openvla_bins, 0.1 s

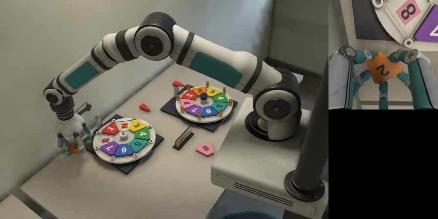R -326 135 1192, 7 77 63, 1 63 -77, 60, tips 0 -38 146, 30 -10 146, 21 31 146, -22 31 146, -31 -10 146. Base. Camera 912, -7 -77 -63

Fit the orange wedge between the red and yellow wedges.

135 121 131 131 159 154 72 128 128 128 128 128 128 128 128 128 128 128 128 128 128 128 128 128 128
